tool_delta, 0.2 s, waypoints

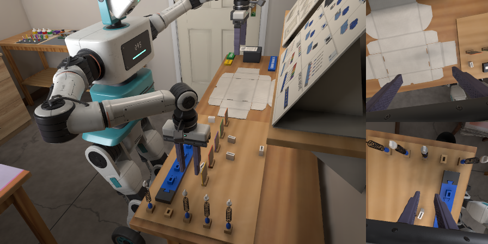R -25 584 595, 0 100 1, -94 0 34, 37. L 233 416 1199, 0 100 0, -37 0 -93, 128. Base. Camera 700, -5 56 83, 100 8 0

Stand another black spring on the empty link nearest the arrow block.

R546486502500501500500 L500500500500500500500
